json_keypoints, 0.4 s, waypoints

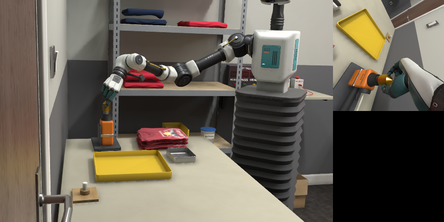R 556 -613 202, 21 -38 -90, 87 49 -1, 18, tips 16 24 124, 15 68 125, 6 45 62, -10 42 56, -22 42 51. Base. Camera 1970 397 539, -88 -44 -20, -46 89 4
{"arm": {"points": [531.1, -567.3, 310.6, 539.5, -622.1, 202.5, 572.5, -603.6, 202.3], "thumb": [15.6, 23.9, 124.2], "index": [14.8, 68.2, 125.0], "middle": [6.3, 45.4, 62.4], "ring": [-9.7, 42.3, 55.9], "little": [-21.9, 41.7, 50.9]}, "base": [0.0, 0.0, 0.000]}

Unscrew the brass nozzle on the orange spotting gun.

{"arm": {"points": [515.1, -573.6, 308.6, 548.6, -620.8, 202.8, 563.7, -604.5, 202.7], "thumb": [16.0, 40.8, 119.9], "index": [17.1, 52.9, 120.9], "middle": [6.3, 45.5, 62.4], "ring": [-9.8, 42.4, 55.7], "little": [-21.2, 40.8, 51.7]}}
